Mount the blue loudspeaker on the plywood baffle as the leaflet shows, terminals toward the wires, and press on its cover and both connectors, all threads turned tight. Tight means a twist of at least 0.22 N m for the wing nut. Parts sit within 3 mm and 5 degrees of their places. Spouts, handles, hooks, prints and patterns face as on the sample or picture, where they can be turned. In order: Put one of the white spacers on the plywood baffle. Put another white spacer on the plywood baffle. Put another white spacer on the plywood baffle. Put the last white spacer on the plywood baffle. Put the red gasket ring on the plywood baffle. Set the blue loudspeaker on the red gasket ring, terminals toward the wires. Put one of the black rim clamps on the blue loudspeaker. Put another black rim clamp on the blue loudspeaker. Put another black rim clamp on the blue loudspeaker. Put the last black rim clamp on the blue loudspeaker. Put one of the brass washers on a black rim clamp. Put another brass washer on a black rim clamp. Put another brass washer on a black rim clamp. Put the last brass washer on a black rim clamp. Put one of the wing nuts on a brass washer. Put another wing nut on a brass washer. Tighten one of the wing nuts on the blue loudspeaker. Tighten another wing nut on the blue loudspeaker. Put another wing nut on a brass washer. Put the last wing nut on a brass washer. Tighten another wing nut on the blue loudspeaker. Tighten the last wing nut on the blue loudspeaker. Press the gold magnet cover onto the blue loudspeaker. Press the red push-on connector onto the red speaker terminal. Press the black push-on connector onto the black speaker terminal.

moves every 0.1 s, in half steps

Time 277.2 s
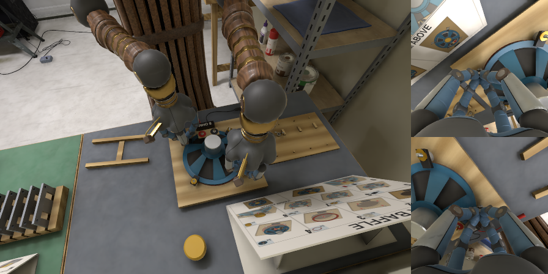C556 R476639344512599504470500595004t500487678i512501678m501510676r491498677e403572423 L524639315500600500405500469005t500512678i512499678m500488677r490502676e516560419

Ri479496487 L501498502500596500500
Ri479496486m500486491 L501498502499596502500
R501502502500518500500 L501498502499594502500
R501502502506556502500 L501498502500594500500i480506487m498517490
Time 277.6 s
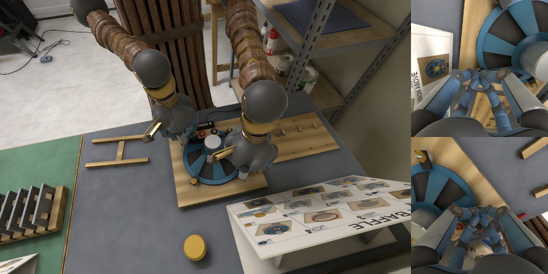C556 R476639344512599504475500597004t500487678i512501678m501510676r491498677e402572424 L524639315500600500409500541004t500513678i512499678m500489677r490502676e519560418

R501502502510584503500 L501498502498594499500
R501502502511594503500 L502498501499594502500
R499502502511594503500 L501498502499594502500
R501502502511594503500m498487492 L501498502500594500500
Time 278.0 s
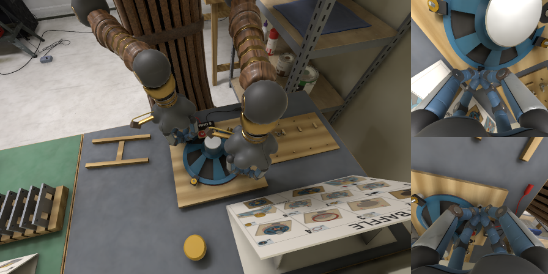C556 R476639344513599504541492591003t500488677i513501678m502510676r492498676e403572424 L524639315500600500460500591004t500513678i512500678m500489677r490503676e522560419

R501502502511594503500 L501498502500596500500
R501502502512594502500i478496486m498483489 L502498501499596502500i480507487m497515491
R501502502512594502500 L502498501499594502500
R501502502511594503500 L502498501500594500500
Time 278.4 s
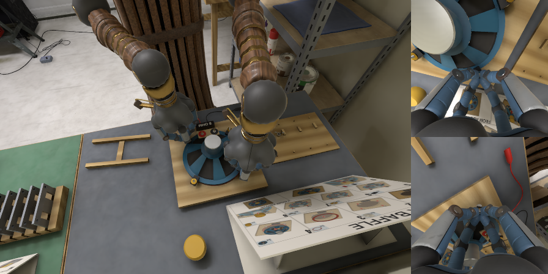C556 R476639344513599503591487540003t500488678i513500678m503509676r492499676e404572425 L524639315500600500532500595004t500513678i512500678m500489677r490503676e525560419

R501502502513594504500 L502498501500594500500
R501502502514594502500 L502498501499596502500
R501502502514594502500i478501486r518501488 L502498501499596502500i479507486m498514491
R501502504514594502500 L502498501500594500500
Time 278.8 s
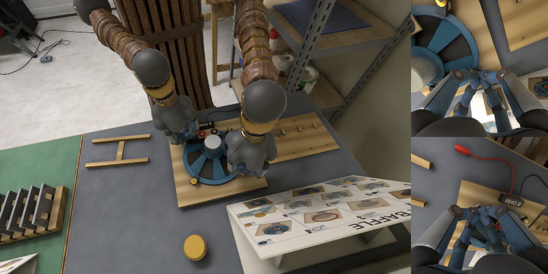C556 R476639344513599503594488469003t500487678i514499679m505509676r492499676e404572426 L524639315500600500587500549002t500513678i512500678m499491676r490503676e528560419

R501502504514594502500m494484490 L502498501500594500500m499511493
R503502503512590502500 L502498499500590500500i478508485r517496489
R503502503510568503500t501513492m492484490r518500489 L502498499500568500500i478509485m500511493
R503502503508544500500 L502498499500546500500
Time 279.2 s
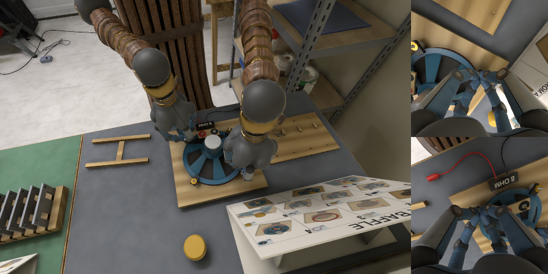C556 R476639344512599502558494419003t500487678i514498679m506509676r492499676e405572426 L524639315500600500599500487002t500513678i512498678m499491676r489504676e531559419

R503502503506534500500 L502498499500534500500i480502487m501516489r517496489
R503502503506532500500t501513492m490484490r517499489 L502498499500532500500
R503502503506532500500 L501498498500532500500
R503502503504534499500t501513492m488484490r517498489 L500500500500532500500
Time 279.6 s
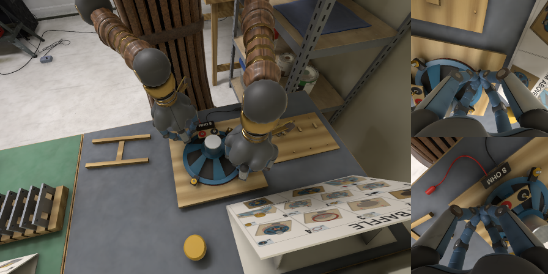C556 R476639344512599502537498407003t500487678i514498679m507509676r492500676e405572426 L525639315500600501593500462003t500513678i511494677m498491676r489505676e532559418

R503502503507546498500m493484490r517500489 L500500500500544500500
R503502503511570499500 L500500500498570499500
R503502503513580500500 L500500500498582499500
R506502502508562500500 L499500502500564500500
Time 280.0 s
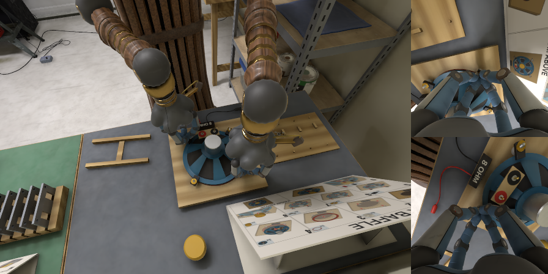C556 R476639344512599503491504400003t500487678i515497679m509509675r494501676e405572427 L525639315500600500565500424004t500514678i510492677m496490676r489506676e534558418

R506502502506542500500 L499500502500542500500
R499498502500500500500 L501498502500500500500
hold
hold
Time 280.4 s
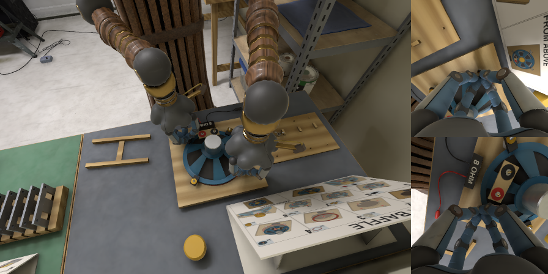C556 R476639345511599502483504402003t500487678i515496679m509509675r494500675e406572427 L525639315500600501558501419004t500514678i510492677m496490676r489506676e535558418

hold
hold
Lt500486492i483508489r517494490
R501500502502514499500 Lt500493495i492508495m504508495r507493495
R501500502506550500500 Lt500498499i500509500m503499500r499493500
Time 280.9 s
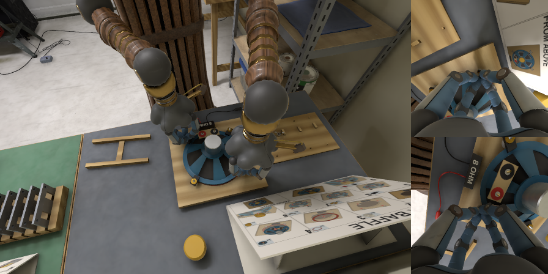C556 R476639345511599502478505402003t500487678i515496679m510509675r494501675e406572427 L525639315500600501558501419005t500514678i510492677m496490677r489506677e535558418

R502500501508582500500 L499500502498510499500t500499499i500509500r499492500
R502500501510594503500 L499500502500544500500r499492500
R502500499510590503500 L499498502500570500500i500509499
R501500496506558500500 L499500502499550502500m503500500
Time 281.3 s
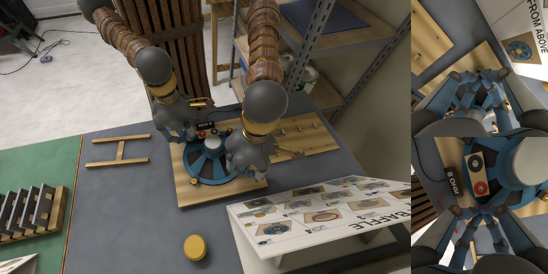C556 R476639345510599502425509435003t500486678i516495679m513509675r496502675e406572428 L525639315500600501533500406009t500517679i511490677m495489677r487508676e536558417

L499500502499520502500i500511500
R499500502500500500500 L499498502500500500500m503500500r499490501
hold
Rt500512492i477505486m486486491r511498492 Li500511500m502501500
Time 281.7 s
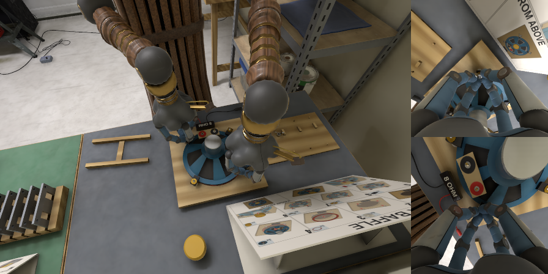C556 R476639346510599502421509439003t500487678i516495679m514509675r496502674e406572428 L525639315500600501528501404009t500517679i511490677m495488677r487508676e537558418

Lt500497498r498490500
Rt500513492i476505485m486485491r512498491
Lm502500500
Li501511500
R500498500500502500500
hold
L499498502r498489501
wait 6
Lt500498498
hold
hold
Lr497489501
hold
hold
hold
hold
hold
Lt500498499
Lm502500500
R500498500500510500500 L499498502500506500500
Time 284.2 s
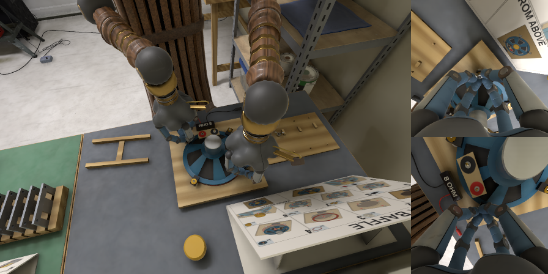C556 R476639346510599502422509439003t500486678i516495679m514509675r496502674e406572428 L525639315500600501528501404009t500517678i511490676m495489676r487508675e537558418

R500498500504532501500 L499498502500528500500
R500498500506548500500 L499498502500542500500i501512501
R498500499504536499500t500510494i481505489m485490494r507498495 L499498502500530500500
R499500498
